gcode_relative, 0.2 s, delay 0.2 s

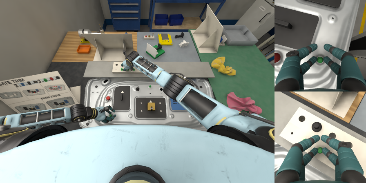R 623 87 47, 46 27 -85, 51 -86 0, 2, tips 19 -8 131, 19 9 131, -19 12 132, -19 -13 132. L 245 173 5, 15 -51 -85, -96 -28 0, 14, tips 18 16 131, 19 -14 130, -19 -16 131, -19 16 131. Base. Head 0 64. Camera 115 2 634, 43 0 -90, 0 -100 0

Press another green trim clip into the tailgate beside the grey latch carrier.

T1 G91 G1 X-0.5 Y0.4 Z4.5 A0.0 B0.0 C0.0 S0.0
T1 M100 (thumb) 0.0 3.9 -3.7
T1 M100 (index) 0.0 -6.5 -5.0
T1 M100 (middle) 0.0 -9.7 -4.4
T1 M100 (ring) 0.0 9.9 -3.9
T2 G91 G1 X6.8 Y-1.0 Z15.5 A0.0 B0.1 C1.2 S24.5
